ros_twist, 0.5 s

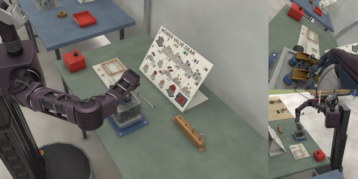R 479 -111 187, 0 -2 -100, 16 99 -2, 8, tips 14 25 90, 15 55 92, 5 36 62, -8 33 56, -18 32 50. Base. Camera 269 -965 1080, 20 68 -70, 96 -27 1

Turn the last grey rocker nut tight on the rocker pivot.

twist: {linear: {x: -0.001, y: 0.003, z: 0.000}, angular: {x: 0.02, y: 0.00, z: 0.70}}
gripper: {position: 0.008}
thumb: {thumb_x: 0.000, thumb_y: 0.000, thumb_z: 0.000}
index: {index_x: 0.000, index_y: 0.000, index_z: 0.000}
middle: {middle_x: 0.000, middle_y: 0.000, middle_z: 0.000}
ring: {ring_x: 0.000, ring_y: 0.000, ring_z: 0.000}
little: {little_x: 0.000, little_y: 0.000, little_z: 0.000}
cmd_vel: {linear: {x: 0.000, y: 0.000}, angular: {z: 0.000}}
